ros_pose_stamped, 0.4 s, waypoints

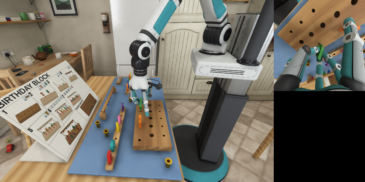R 417 396 101, 0 0 -100, 98 22 0, 8, tips 0 -12 146, 96 -32 142, 7 9 147, -7 10 146, -92 -30 144. Base. Camera 284 905 473, 24 -83 -51, -96 -27 -2
pose: {position: {x: 0.4165, y: 0.3960, z: 0.1012}, orientation: {x: 0.624, y: 0.782, z: 0.001, w: 0.002}}
gripper: {position: 0.0083}
thumb: {thumb_x: 0.0000, thumb_y: -0.0121, thumb_z: 0.1464}
index: {index_x: 0.0962, index_y: -0.0316, index_z: 0.1419}
middle: {middle_x: 0.0070, middle_y: 0.0095, middle_z: 0.1469}
ring: {ring_x: -0.0073, ring_y: 0.0103, ring_z: 0.1462}
little: {little_x: -0.0918, little_y: -0.0298, little_z: 0.1435}
base: {forward: 0.0000, left: 0.0000, turn_left: 0.000}

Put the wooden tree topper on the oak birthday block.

pose: {position: {x: 0.4162, y: 0.3962, z: 0.0993}, orientation: {x: 0.637, y: 0.771, z: 0.000, w: 0.002}}
gripper: {position: 0.0000}
thumb: {thumb_x: 0.0000, thumb_y: -0.0054, thumb_z: 0.1428}
index: {index_x: 0.0949, index_y: -0.0314, index_z: 0.1426}
middle: {middle_x: 0.0038, middle_y: 0.0036, middle_z: 0.1437}
ring: {ring_x: -0.0052, ring_y: 0.0066, ring_z: 0.1440}
little: {little_x: -0.0919, little_y: -0.0299, little_z: 0.1436}
